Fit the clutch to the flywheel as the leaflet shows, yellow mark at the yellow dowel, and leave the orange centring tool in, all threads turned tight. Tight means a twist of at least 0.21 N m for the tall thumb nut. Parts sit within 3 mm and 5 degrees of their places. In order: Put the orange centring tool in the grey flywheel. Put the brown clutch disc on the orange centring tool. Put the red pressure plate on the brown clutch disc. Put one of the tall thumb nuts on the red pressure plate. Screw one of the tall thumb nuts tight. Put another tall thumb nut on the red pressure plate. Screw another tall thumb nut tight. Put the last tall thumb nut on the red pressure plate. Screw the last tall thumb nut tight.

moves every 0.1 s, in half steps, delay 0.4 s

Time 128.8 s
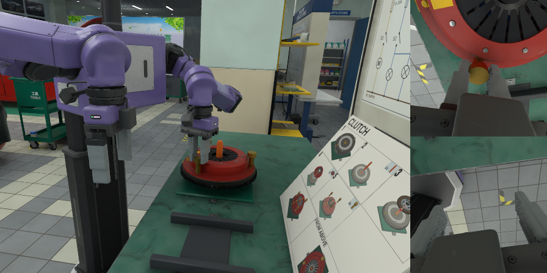C517 R457554367502600500490500400094e374487355 L498572423501600501587500450026e523539500

L500500500500358500500e521464504
L499500501500340500500
L499500501500334500500e521456502
L499500501500332500500
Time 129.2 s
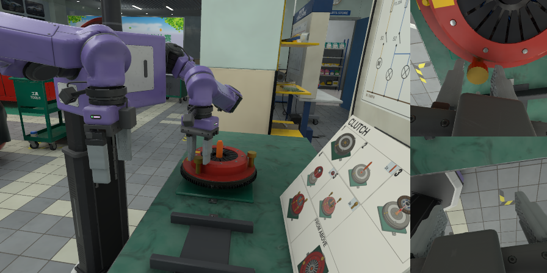C517 R457554367502600500490500400094e374487355 L498572423500600500591500458038e523539500

L500500500500332500500e518458502
L500500500500332500500e517458500
L500498500500334500500e514460500
L500498500500334500500
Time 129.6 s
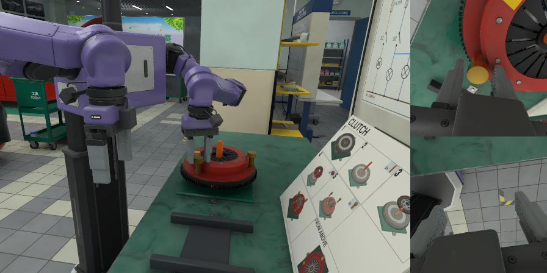C517 R457554367502600500490500400094e374487355 L498572423500600500592500540038e526532500

L500498500500332500500e513456499
L500500500500332500500
L500500500500332500500e509460497
L500500500500332500500
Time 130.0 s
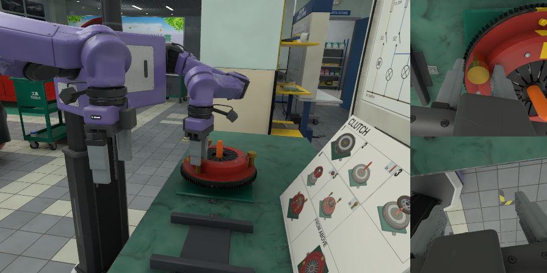C517 R457554367502600500490500400094e374487355 L498572423500600500526500596038e529526500

L500500500500332500500e507460499
L500498500500332500500e506458497
L500498500500332500500
L500498500500334500500e504458499
